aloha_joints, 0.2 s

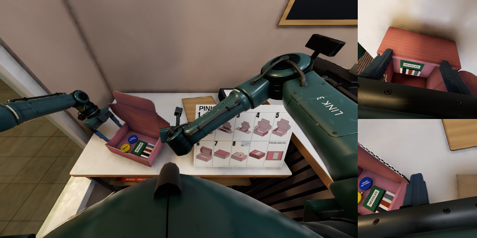R joints 95 11 -123 118 28 -78 120, 448 2 152, 76 12 -64, 15 -99 0, 0. L joints 83 48 -109 63 125 -73 -110, 499 308 85, -18 -41 -90, 91 -41 0, 87. Torso joints 449. Base. Head -4 47. Camera 104 -8 577, 69 -4 -73, -6 -100 0
[1.441, 0.833, -1.906, 1.105, 2.173, -1.267, -1.911, 0.79, 1.652, 0.187, -2.141, 2.053, 0.489, -1.361, 2.088, 0.00, 0.449, 0.000, 0.000, 0.000, -0.063, 0.817]

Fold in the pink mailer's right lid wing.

[1.416, 0.808, -1.915, 1.075, 2.166, -1.253, -1.922, 0.80, 1.673, 0.149, -2.108, 1.983, 0.657, -1.209, 1.957, 0.00, 0.448, 0.000, 0.000, 0.000, -0.063, 0.817]
